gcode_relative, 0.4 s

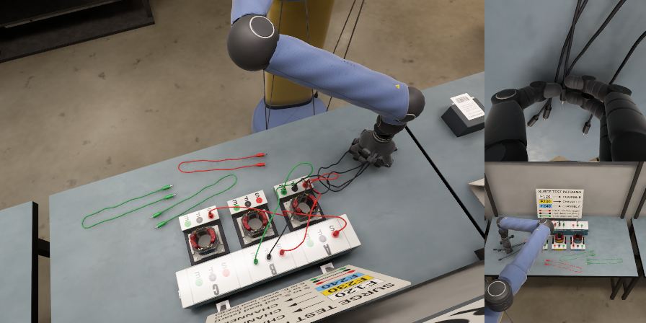R 712 53 4, -4 6 -100, -67 -74 -2, 5, tips 0 -17 158, 15 8 160, -15 12 160. Base. Camera 1163 -426 992, -46 2 -89, 14 99 -5

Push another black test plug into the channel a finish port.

G91 G1 X0.1 Y-0.2 Z21.2 A0.0 B0.0 C0.0 S0.0
